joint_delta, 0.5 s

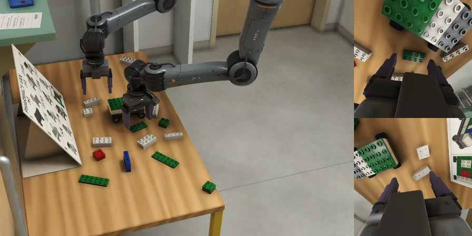R joints 28 -1 -18 57 -53 -81 -11, 525 -83 79, 1 0 -100, 99 -16 1, 85. L joints 4 1 -20 82 -28 -85 -23, 411 89 38, 0 0 -100, -95 -32 0, 84. Torso joints 517. Base. Camera 751 1492 1183, -26 -74 -62, -95 31 3

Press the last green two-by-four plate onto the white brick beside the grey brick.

R595539390342504652271500 L500501498498501502501500 B500500500
